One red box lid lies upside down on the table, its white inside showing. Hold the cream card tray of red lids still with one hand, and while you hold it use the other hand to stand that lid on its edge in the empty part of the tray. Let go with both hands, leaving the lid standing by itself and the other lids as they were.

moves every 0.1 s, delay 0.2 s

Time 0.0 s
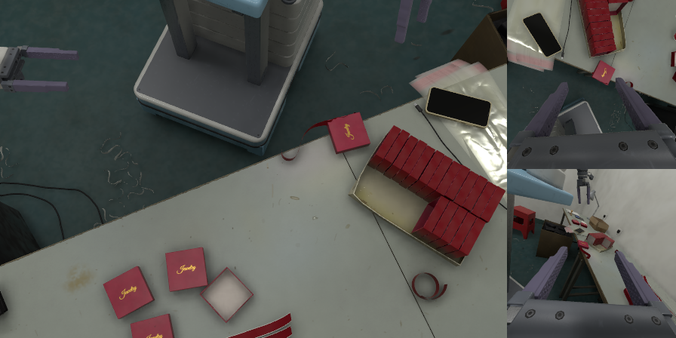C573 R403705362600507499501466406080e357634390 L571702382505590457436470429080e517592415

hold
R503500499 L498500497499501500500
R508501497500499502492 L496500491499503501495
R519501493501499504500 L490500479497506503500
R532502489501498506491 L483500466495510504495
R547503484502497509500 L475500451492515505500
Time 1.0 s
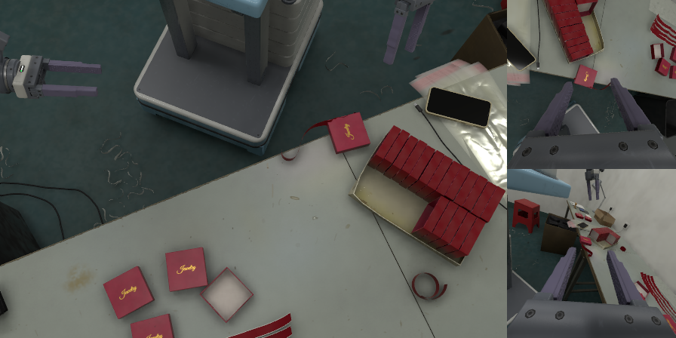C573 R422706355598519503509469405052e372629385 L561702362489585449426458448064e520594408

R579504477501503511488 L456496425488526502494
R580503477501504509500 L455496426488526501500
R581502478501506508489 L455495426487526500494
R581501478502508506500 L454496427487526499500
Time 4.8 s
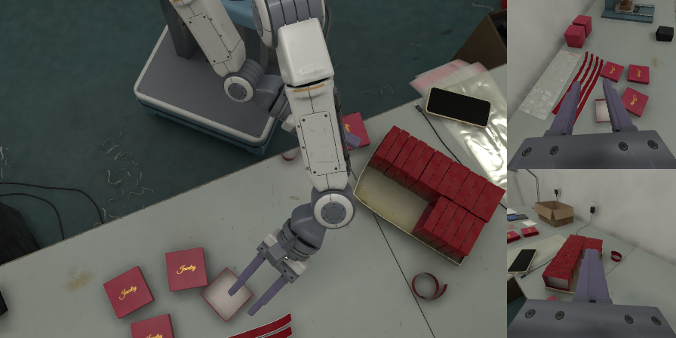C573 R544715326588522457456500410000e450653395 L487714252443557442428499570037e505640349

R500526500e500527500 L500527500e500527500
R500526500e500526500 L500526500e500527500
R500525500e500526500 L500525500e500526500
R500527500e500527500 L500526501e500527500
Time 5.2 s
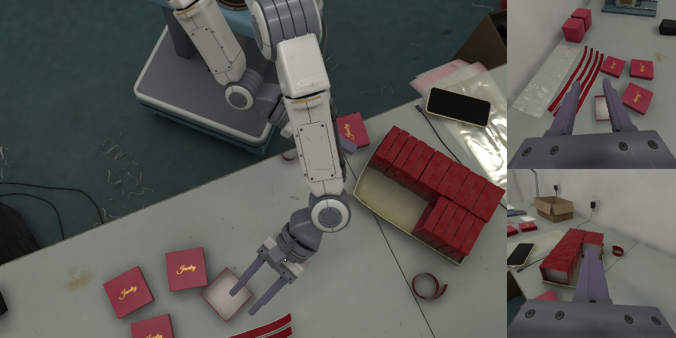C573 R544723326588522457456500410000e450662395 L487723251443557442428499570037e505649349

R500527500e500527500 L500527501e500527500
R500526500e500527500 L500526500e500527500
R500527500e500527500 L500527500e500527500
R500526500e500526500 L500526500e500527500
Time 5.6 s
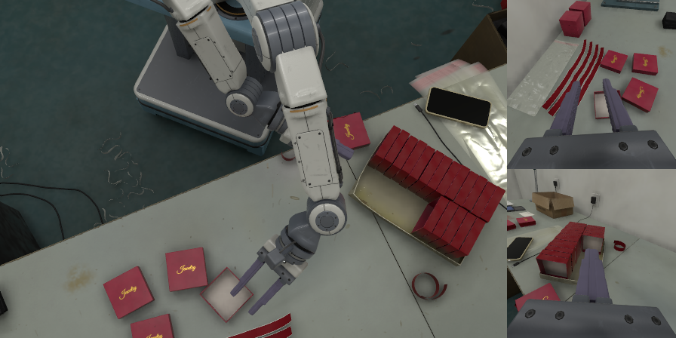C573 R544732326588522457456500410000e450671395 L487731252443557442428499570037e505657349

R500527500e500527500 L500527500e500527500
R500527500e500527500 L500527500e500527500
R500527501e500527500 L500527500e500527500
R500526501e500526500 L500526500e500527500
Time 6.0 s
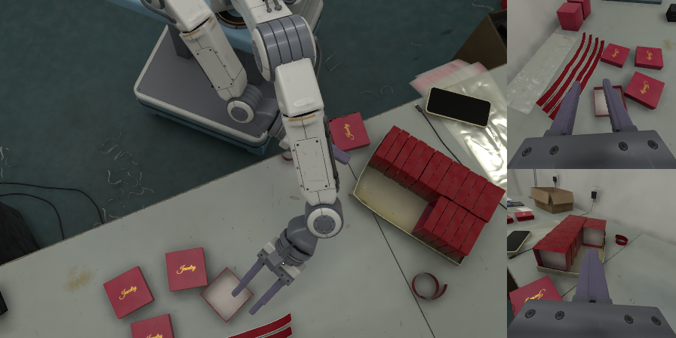C573 R544740326588522457456500410000e450679395 L487740252443557442428499570037e505666349

R500527501e500527500 L500527500e500527500
R500525500e500526500 L500526500e500527500
R500527500e500527500 L500526500e500527500
R500525500e499526500 L500525500e500526501
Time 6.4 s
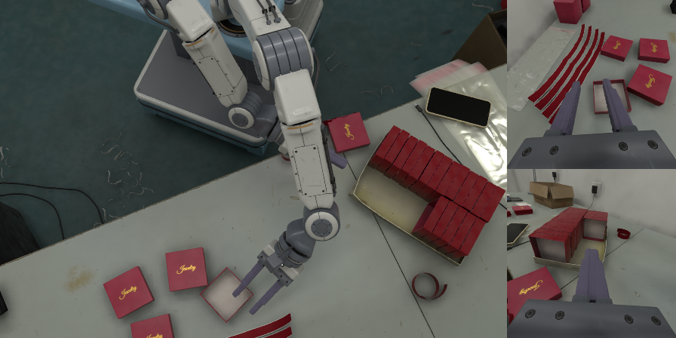C573 R544749326588522457456500410000e450687395 L487748252443557442428499570037e505674349

R500522500e499524501 L499522500e499525502
R500516500e499518501 L499516500e499520502
R500510500
L500504501
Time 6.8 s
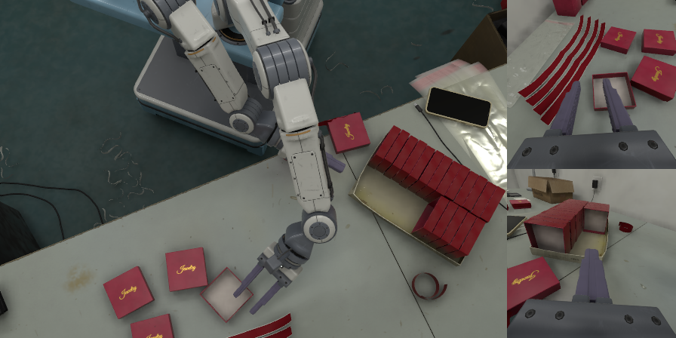C573 R544756326588522457456500410000e450695395 L487756251443557442428499570037e505682350

hold
hold
hold
hold
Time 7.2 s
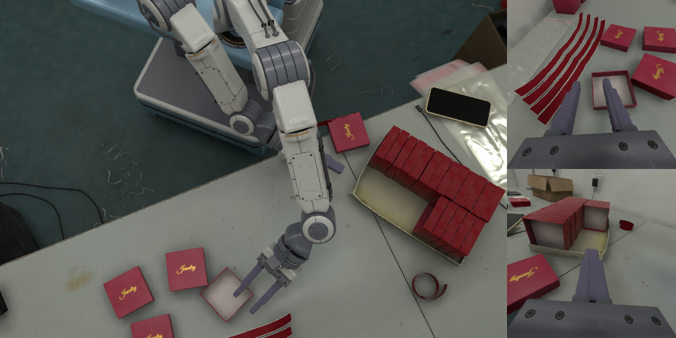C573 R544757326588522457456500410000e450696395 L487756252443557442428499570037e505683350

R505500498 L498506498500501500493
R512500496 L497511497
R521502493 L494518495500501499500
R528503491 L493523494499501499500
R528507490501500500500 L493524493
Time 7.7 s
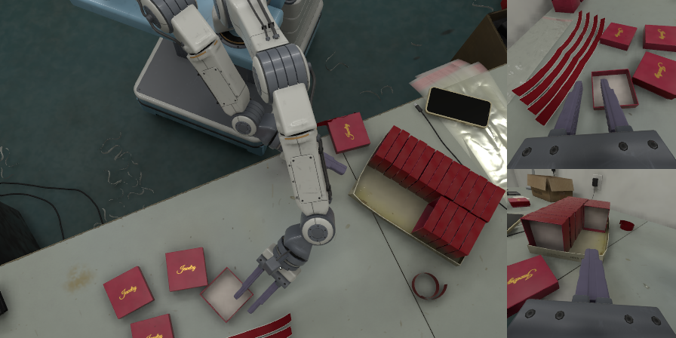C573 R547757325588522457456500410000e451699395 L486759251442557442429500570030e505685349

R524511491 L494523493
R516514493 L495519495
R511514496 L495516496
R507511497 L497511497
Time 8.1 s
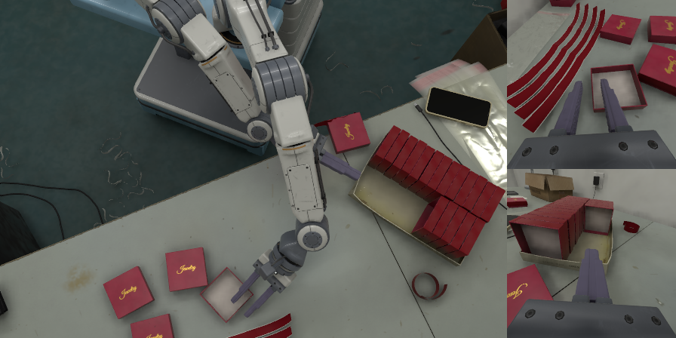C573 R555760322588523458456500410000e455709395 L484766249442557442430501571030e504691346

R504508498 L498507498
L499504499
hold
hold
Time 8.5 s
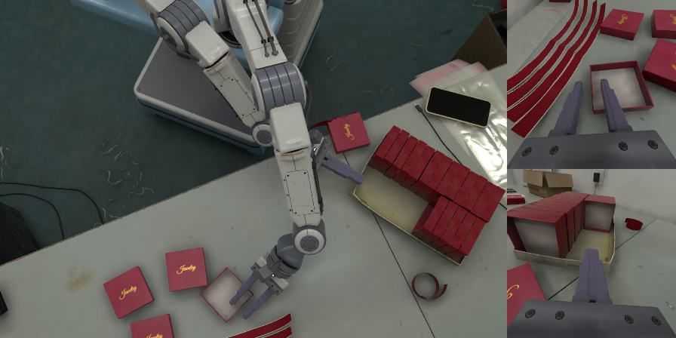C573 R557763321588523458456501410000e456714395 L483769248442557442430501571030e504693345

L500500500500500500470
hold
hold
hold
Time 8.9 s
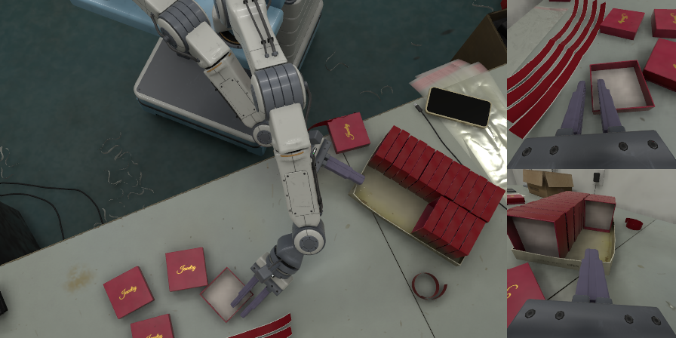C573 R557763321588523457456500410000e456714395 L483770248442557442430501571004e504693344

L500499500
L500496500
L500490500
L500481500
L500475501
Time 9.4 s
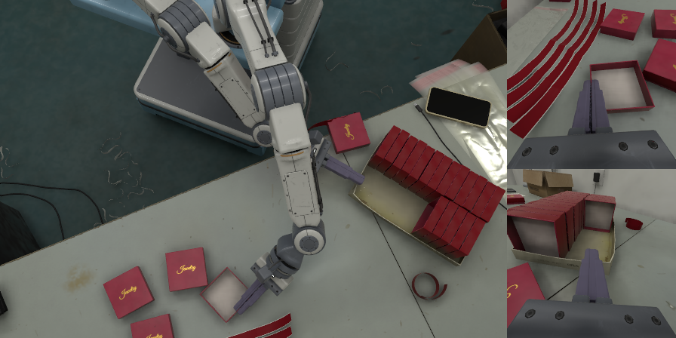C573 R557763321588523457456500410000e456714394 L483769248442557442429501571001e504693345

L500475501
L500479500
L500487500
hold
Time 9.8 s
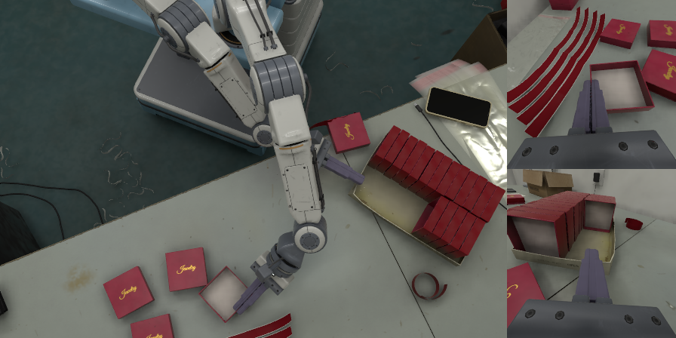C573 R557763321588523457456500410000e456714394 L483761248442557442429501571001e503688347

hold
hold
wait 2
R501501500
R501503500
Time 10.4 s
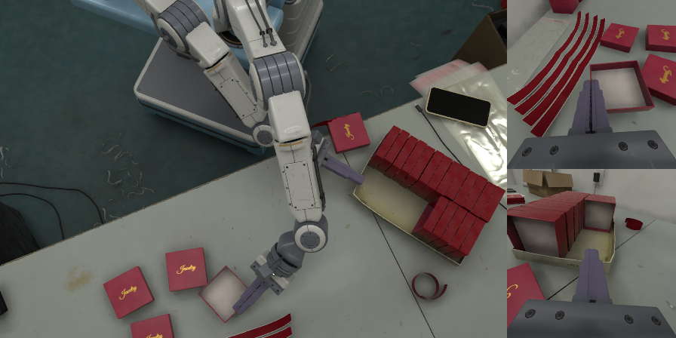C573 R557763321588523457456500410000e456714394 L483760248442557442430501571001e503687347

R500504501
R500505501
R500504500
R500503500
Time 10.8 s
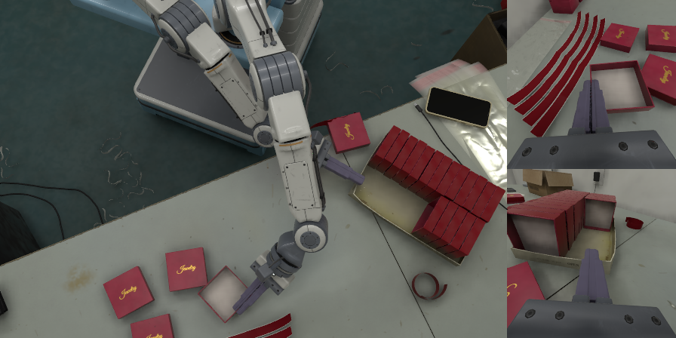C573 R557764321588523457456500410000e456715394 L483760248442557442430501571001e503687347

hold
hold
R500503500
hold
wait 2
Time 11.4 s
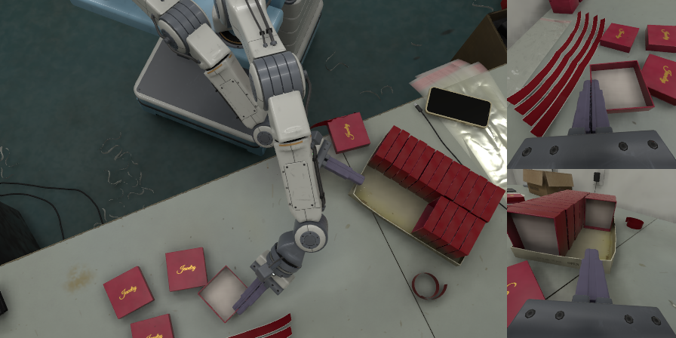C573 R557765321588522457456500410000e456716394 L483760248442557442430501571001e503687347

L504498500499500498500
L509495500498500495500
R499504500 L520491501496501489500
L530486502494501482500
R499503500 L542482505493502475500
L551479508492503469500
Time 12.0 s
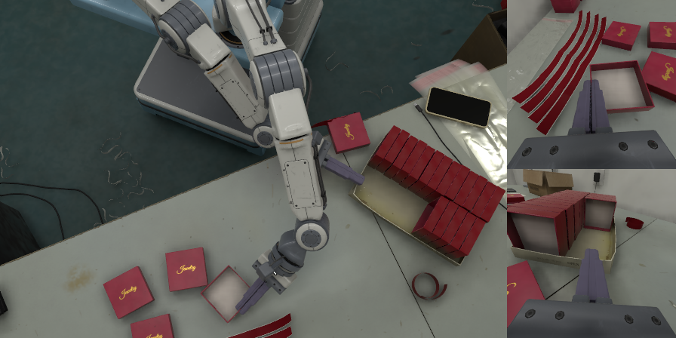C573 R557765321588522458456500410000e456716394 L487758248446560441430507571001e504684349

R499504500 L558478511493505465500
L561477514493506464500
L561479516495507463500
L562481519497508463500
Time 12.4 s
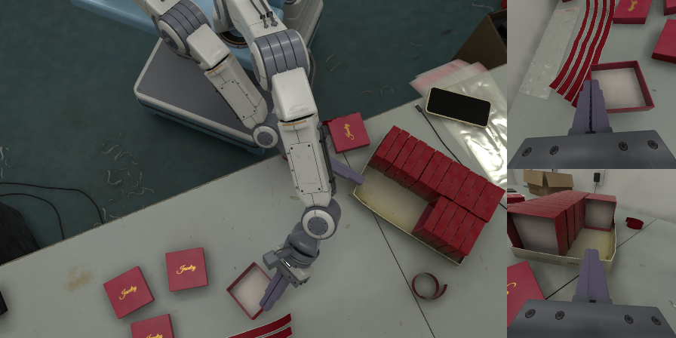C573 R557765321588522458456500410000e456716394 L503752251465569437440535572001e505675355

L562483521499509463500
L562486523501510463500
L561489526503511464500
L560493528505512464500
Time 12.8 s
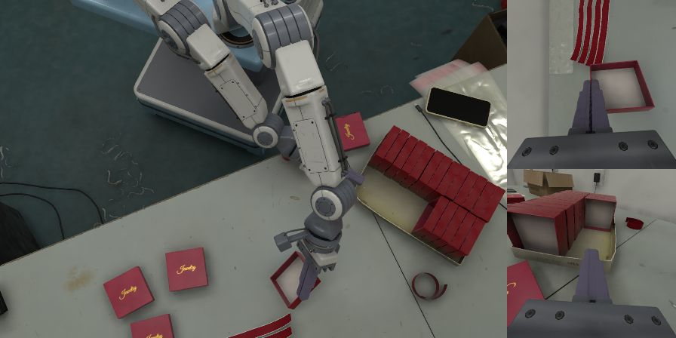C573 R557765321588522458456500410000e456716394 L520746256486576436462555574001e505670360

L559497530508513465500
L558501531510514466500
L557504533513515467500
L556509536515515469500
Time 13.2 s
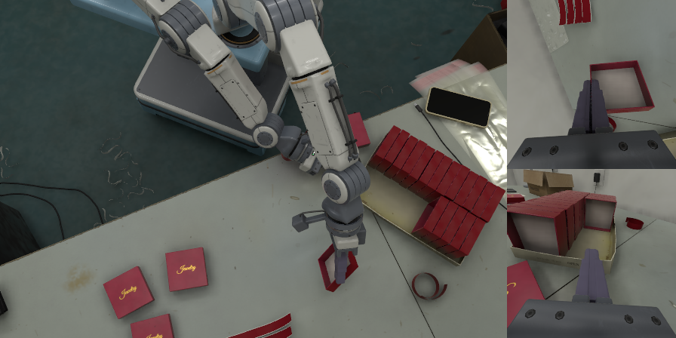C573 R557765321588522458456500410000e456716394 L541744266511580441499560580001e507665366

L555513538518516470500
L554516539519516472500
L551518539520515474500
L546519538520514477500
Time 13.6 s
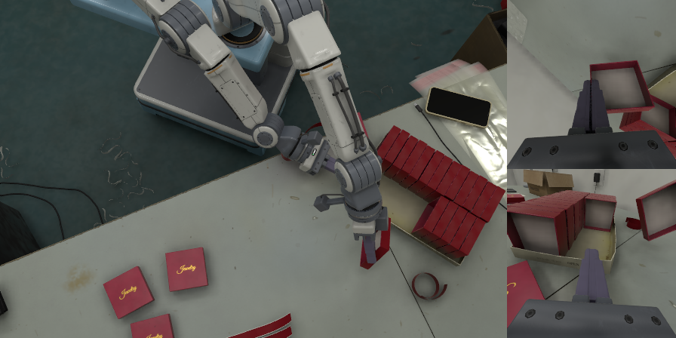C573 R557765321588522458456500410000e456716394 L559747277529582450531541586001e510664368

L539518534519512481500
L532516529516510485500
L523512521512507489500
L515508514509504493500
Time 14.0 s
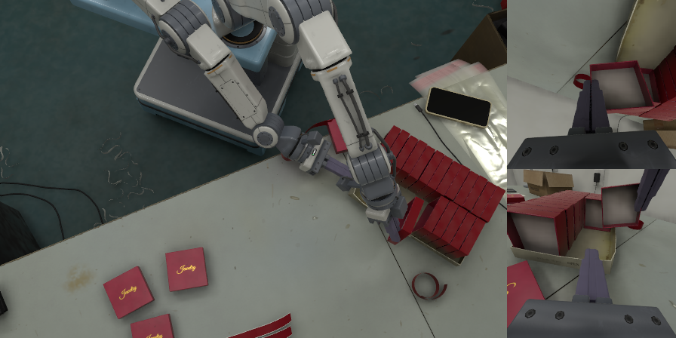C573 R557765321588522458456500410000e456716394 L571752287541582461550516585001e513665368

L509504508505502496500
hold
hold
hold
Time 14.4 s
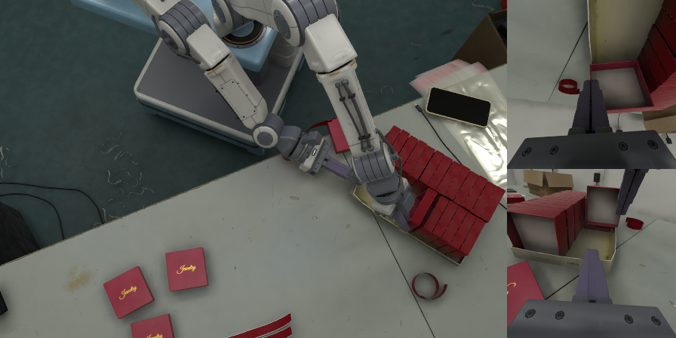C573 R557765321588522458456500410000e456716394 L577755293547582467556501583001e514666368

hold
L500501501
L501502503
L501503504
L502503505
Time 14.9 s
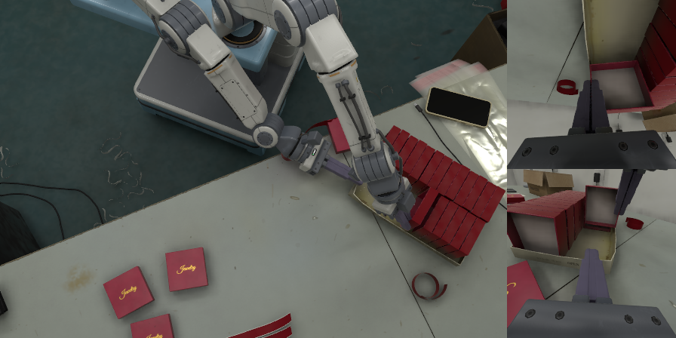C573 R557765321588522458456500410000e456716394 L578755293547582468556500583001e515667368

L501505504
L501506503
L500507501501500500500
L500507501
